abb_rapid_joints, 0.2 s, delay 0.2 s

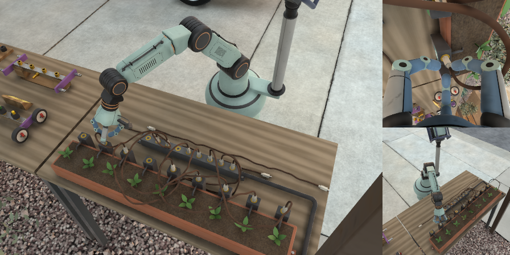R joints 26 25 66 2 57 9, 588 -288 984, 30 -21 -93, 77 -52 37, 23, tips 0 -19 133, 17 10 133, -17 9 132. Torso joints 123. Base. Camera 1097 352 1908, -57 -30 -77, -43 90 -3
MoveAbsJ [26.0,24.8,65.8,1.7,57.4,8.7], vmax, fine, tool0;
g_MoveTo 22.8;
Set_thumb [0.0,-19.5,132.7];
Set_index [16.5,9.8,132.8];
Set_middle [-17.1,9.5,132.4];
Set_torso [122.9];
Set_base [0.0,0.0,0.0];

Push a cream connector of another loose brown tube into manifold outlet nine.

MoveAbsJ [26.7,22.3,64.8,3.4,62.0,5.1], vmax, fine, tool0;
g_MoveTo 22.6;
Set_thumb [0.0,-19.4,132.7];
Set_index [16.1,9.9,132.5];
Set_middle [-16.9,9.2,132.2];
